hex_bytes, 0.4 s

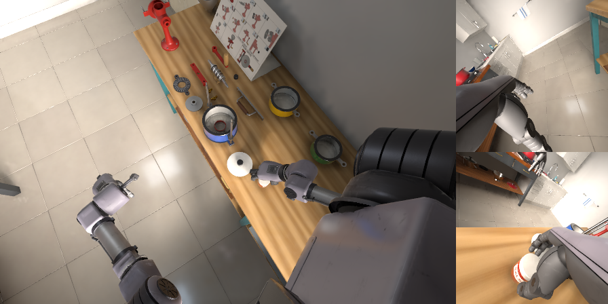R 148 923 201, 0 100 0, -95 0 31, 63, tips 15 8 124, 24 86 125, 5 86 125, -11 40 66, -27 38 59. L -412 848 159, 0 100 0, 84 0 -54, 96, tips 15 12 123, 26 -105 124, 5 -106 125, -16 -106 122, -40 -102 103. Base. Camera 971, 0 94 33, 100 0 0

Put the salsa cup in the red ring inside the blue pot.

8027FE81E8008008007657FF8568007F47BA8008007C6800800800800800800800800800800800800800000800800800800800800800800800800800800800800800800800800
